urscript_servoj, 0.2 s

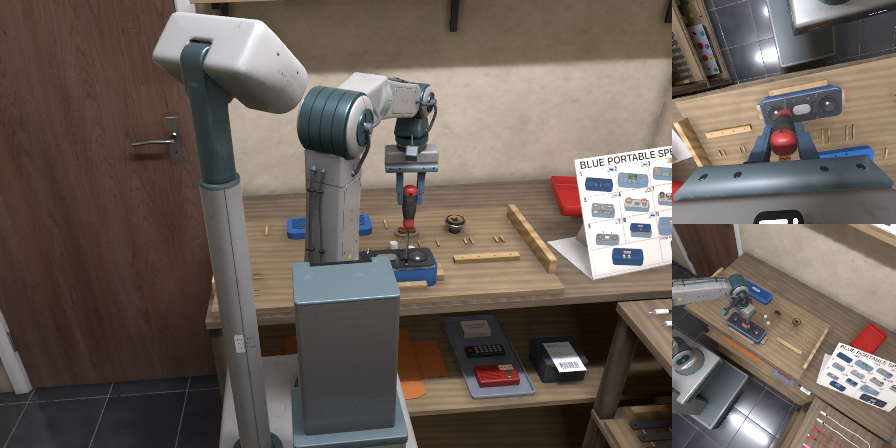R joints 13 -5 -19 111 -2 72 -25, 354 -200 256, 1 -1 -100, 13 99 -1, 31. Torso joints 412. Base. Camera -734 58 820, 87 -7 -49, -10 -99 -2
servoj([0.2345, -0.0874, -0.3340, 1.9458, -0.0375, 1.2633, -0.4279])
rq_move(183)
set_torso([0.412])
set_base([0.000, 0.000, 0.0000])

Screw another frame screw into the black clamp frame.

servoj([0.2640, -0.0814, -0.3039, 1.9464, -0.0399, 1.2635, 0.0967])
rq_move(255)
